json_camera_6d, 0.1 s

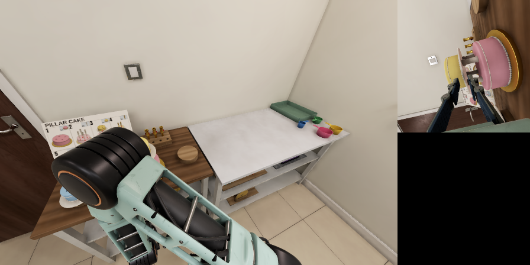R -270 189 583, -40 -57 72, -1 79 62, 26. Base. Camera 650, 0 -80 -60
{"arm": {"position": [-0.270, 0.189, 0.583], "rotation": [0.918, -0.237, 0.319, -0.012, 0.787, 0.617], "gripper": 0.026}, "base": [0.000, 0.000, 0.000]}

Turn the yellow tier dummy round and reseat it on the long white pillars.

{"arm": {"position": [-0.288, 0.194, 0.576], "rotation": [0.969, -0.145, 0.202, -0.009, 0.791, 0.612], "gripper": 0.026}, "base": [0.000, 0.000, 0.000]}
